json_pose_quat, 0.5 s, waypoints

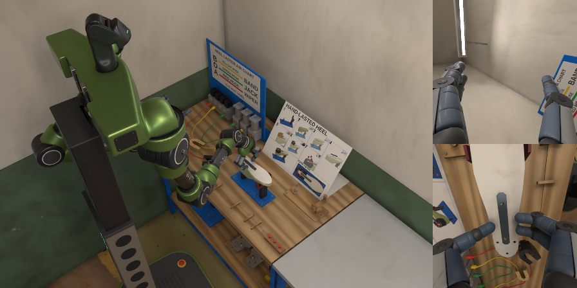R 543 30 955, 6 -7 -100, -99 -12 -5, 30, tips 0 -23 129, 12 23 131, -12 24 131. L 312 222 1290, 78 0 63, 63 0 -78, 126, tips 0 75 146, 12 -74 147, -12 -74 147. Base. Camera -202 -1108 2506, 32 62 -72, 86 -51 -6
{"right": {"position": [0.543, 0.030, 0.955], "rotation": [0.008, 0.746, -0.665, 0.044], "gripper": 0.030, "thumb": [0.000, -0.023, 0.129], "index": [0.012, 0.023, 0.131], "middle": [-0.012, 0.024, 0.131]}, "left": {"position": [0.312, 0.222, 1.290], "rotation": [0.638, -0.306, 0.306, -0.637], "gripper": 0.126, "thumb": [0.000, 0.075, 0.146], "index": [0.012, -0.074, 0.147], "middle": [-0.012, -0.074, 0.147]}, "base": [0.000, 0.000, 0.000]}

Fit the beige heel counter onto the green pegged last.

{"right": {"position": [0.518, -0.054, 0.976], "rotation": [0.002, 0.683, -0.730, 0.007], "gripper": 0.029, "thumb": [0.000, -0.024, 0.129], "index": [0.012, 0.024, 0.131], "middle": [-0.012, 0.023, 0.131]}, "left": {"position": [0.313, 0.222, 1.290], "rotation": [0.638, -0.305, 0.307, -0.637]}}
